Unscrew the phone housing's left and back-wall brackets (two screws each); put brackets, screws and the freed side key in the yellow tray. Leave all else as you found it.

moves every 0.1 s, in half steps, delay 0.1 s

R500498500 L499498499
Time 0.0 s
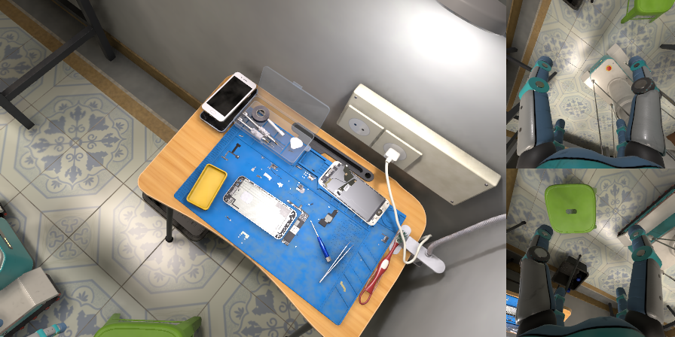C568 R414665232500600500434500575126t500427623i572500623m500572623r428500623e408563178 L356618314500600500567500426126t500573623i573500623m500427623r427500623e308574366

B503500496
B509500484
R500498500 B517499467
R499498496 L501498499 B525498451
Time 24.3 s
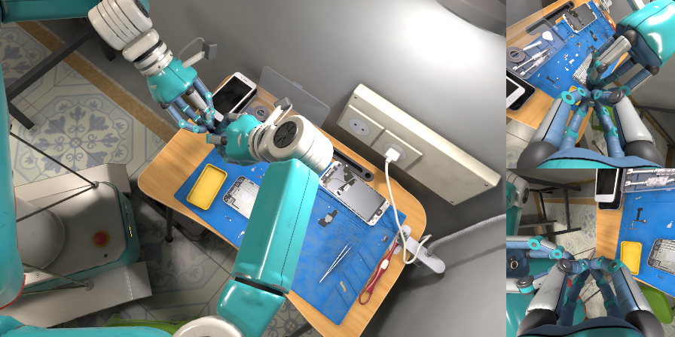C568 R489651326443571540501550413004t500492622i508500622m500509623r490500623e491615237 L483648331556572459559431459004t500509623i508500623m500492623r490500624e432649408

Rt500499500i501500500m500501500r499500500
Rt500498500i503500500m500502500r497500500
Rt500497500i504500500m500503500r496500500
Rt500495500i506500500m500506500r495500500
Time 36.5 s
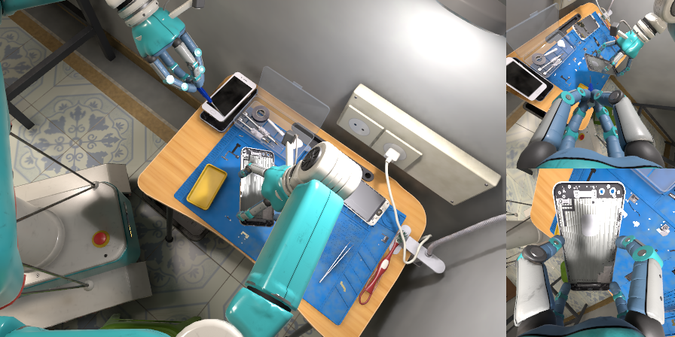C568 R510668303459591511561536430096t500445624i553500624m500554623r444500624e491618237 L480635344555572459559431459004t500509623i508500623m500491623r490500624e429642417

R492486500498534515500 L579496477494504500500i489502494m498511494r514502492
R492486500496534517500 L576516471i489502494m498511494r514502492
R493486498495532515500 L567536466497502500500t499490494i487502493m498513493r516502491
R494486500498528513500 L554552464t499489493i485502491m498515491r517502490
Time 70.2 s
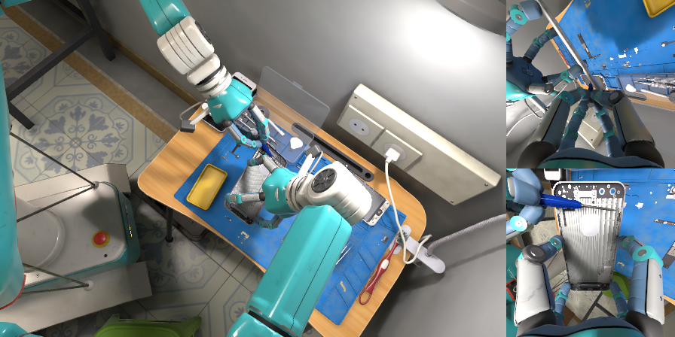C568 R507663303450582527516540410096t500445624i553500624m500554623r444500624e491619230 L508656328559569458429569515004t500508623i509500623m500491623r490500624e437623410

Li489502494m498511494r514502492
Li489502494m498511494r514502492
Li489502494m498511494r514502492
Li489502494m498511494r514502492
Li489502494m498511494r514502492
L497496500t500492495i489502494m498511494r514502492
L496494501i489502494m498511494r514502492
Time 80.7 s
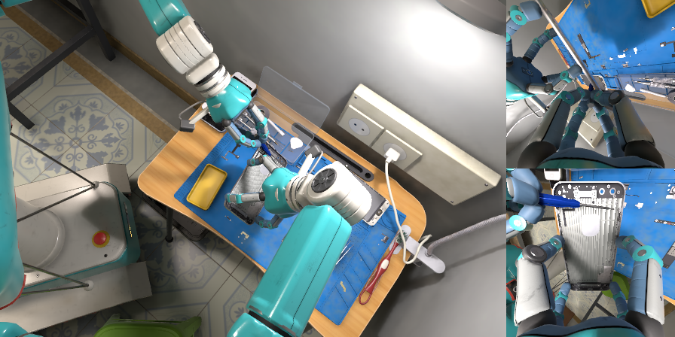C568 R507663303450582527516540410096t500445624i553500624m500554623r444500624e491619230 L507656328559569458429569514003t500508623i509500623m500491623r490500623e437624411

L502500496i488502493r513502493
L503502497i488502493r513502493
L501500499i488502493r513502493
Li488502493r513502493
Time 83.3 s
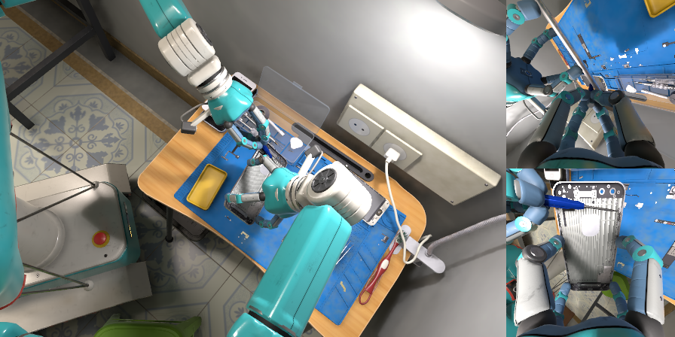C568 R507663303450582527516540410096t500445624i553500624m500554623r444500624e491619230 L508657327559569458429569514003t500508623i509500623m500491623r490500623e438624410

Li488502493r513502493
Li488502493r513502493
L497496500i488502493r513502493
L496494501i488502493r513502493
L496492504i488502494r513502493
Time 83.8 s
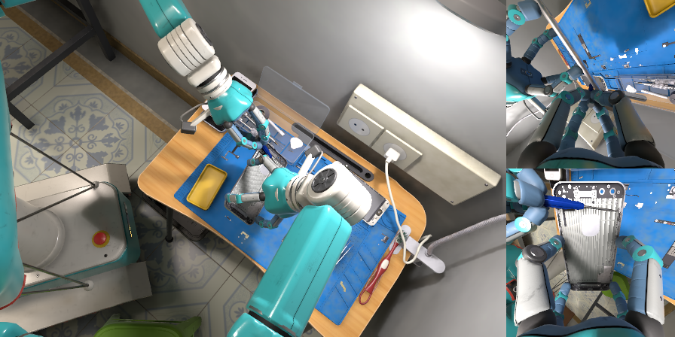C568 R507663303450582527516540410096t500445624i553500624m500554623r444500624e491619230 L508657327559569458429569514003t500508623i509500623m500491623r490500623e438624410

Li488502494r513502493
Li488502493r513502493
Li488502493r513502493
Li488502493r513502493
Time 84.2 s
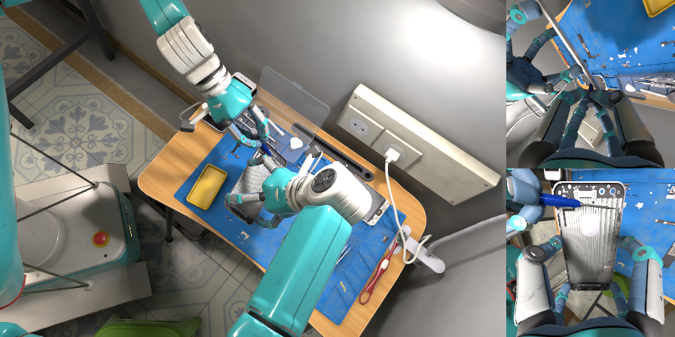C568 R507663303450582527516540410096t500445624i553500624m500554623r444500624e491619230 L508656328559569458429569514003t500508623i509500623m500491623r490500623e437624411

Li488502493r513502493
Li488502493r513502493
Li488502493r513502493
Li488502493r513502493
L500498497i488502493r513502493
L500500497i488502493r513502493
L502500496t500493496i488502493r513502493
Li488502493r513502493
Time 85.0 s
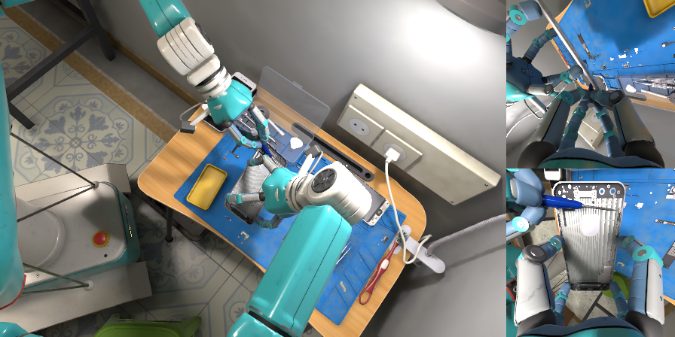C568 R507663303450582527516540410096t500445624i553500624m500554623r444500624e491619230 L508657328559569458429569514003t500508623i509500623m500491623r490500623e437624410

L500498500i488502493r513502493
Li488502493r513503493
Li488503493r513503493
Li488503493r513503493
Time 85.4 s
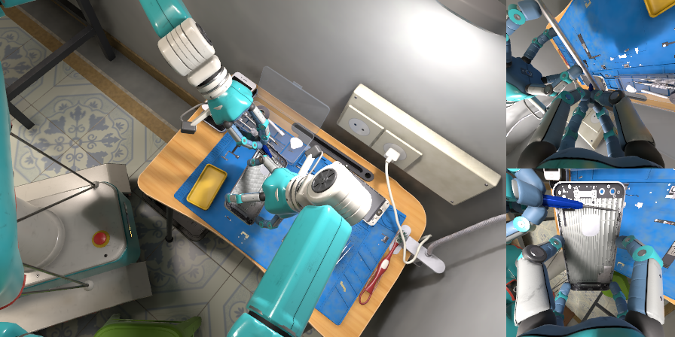C568 R507664303450582527516540410096t500445624i553500624m500554623r444500624e491619230 L508657328559569458429569514003t500509623i509500623m500492623r490500623e438624410

Li488503493r513503493
Li488503494r513503493
L497494500i488503494r513503493
L496492501i488503494r513503493
Li488503493r513503493
L500496500t500492496i488503493r513503493
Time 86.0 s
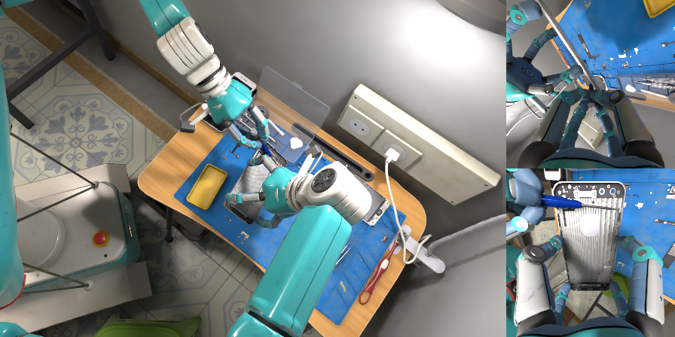C568 R507663303450582527516540410096t500445624i553500624m500554623r444500624e491619230 L508656328559569458429569514004t500509623i509500623m500492623r490500623e437624410

L501500499i488503493r513503493
L502500496i488503493r513503493
L500500497i488503493r513503493
Li488503493r513503493
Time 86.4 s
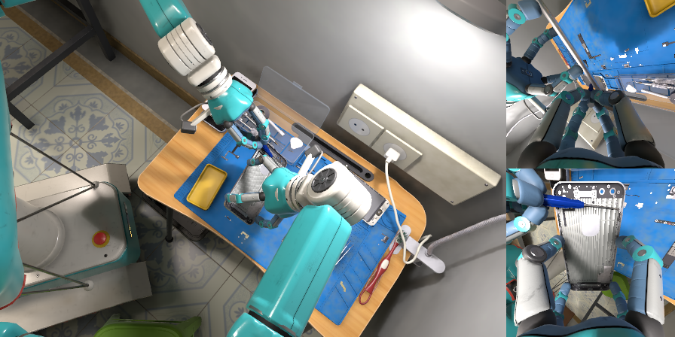C568 R507663303450582527516540410096t500445624i553500624m500554623r444500624e491619230 L508657327559569458429569514003t500509623i509500623m500492623r490500623e438624410

Li488503493r513503493
Li488503493r513503493
Li488503493r513503493
Li488503493r513503493
Li488503493r513503493
L496494501i488503493r513503493
L494492503i488503493r513503493
Li488503493r513503493
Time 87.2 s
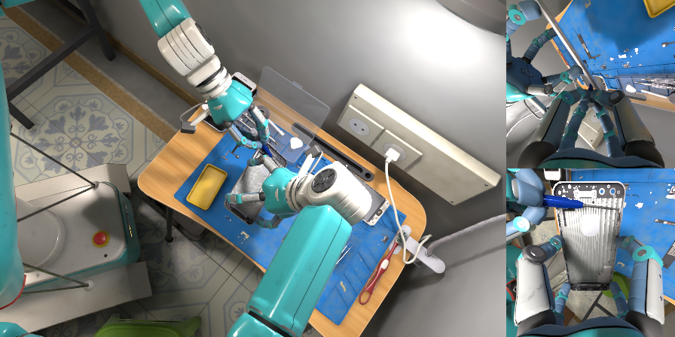C568 R507663303450582527516540410096t500445624i553500624m500554623r444500624e491619230 L508657328559569458429569514003t500509623i509500623m500492623r490500623e437624410

Li488503493r513503493
Li488503493r513503493
Li488503493r513503493
Li488503493r513503493
Li488503493r513503493
Li488503493r513503493
Li488503493r513503493
L500498500i488503493r513503493
L501500499i488503493r513503493
L500502497i488503493r513503493
L500500497i488503493r513503493
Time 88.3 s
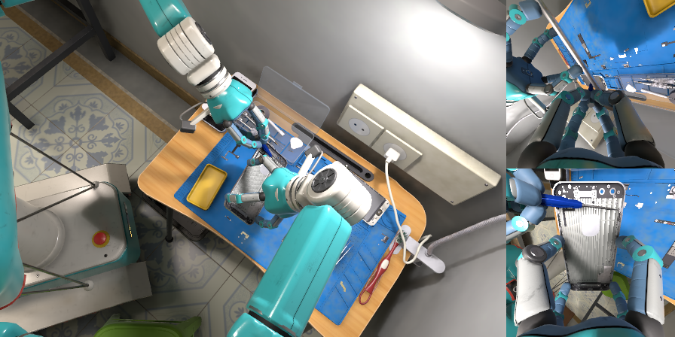C568 R507663303450582527516540410096t500445624i553500624m500554623r444500624e491619230 L508657328559569458429569514003t500509623i509500623m500492623r490500623e437624410

Li488503493r513503493
Li488503493r513503493
Li488503493r513503493
Li488503493r513503493
Li488503493r513503493
Li488503493r513503493
L500498500i488503493r513503493
L500498500493490507500t500492495i488503493r513503493
L500498500466460525500i488503493r513503493
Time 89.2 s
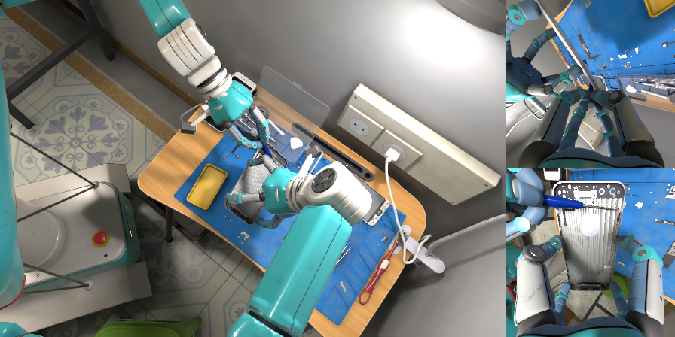C568 R507664303450582527516540410096t500445624i553500624m500554623r444500624e491619230 L508657328559569458429569514003t500509623i509500623m500492623r490500623e438624410

L500498497444430543500i488503493r513503493
L500500500434418552500i488503493r513503493
L499498499432416553500t500491495i486503492m500514492r515503492
L499498501432416553500t500490494i484503491m500516490r516503490
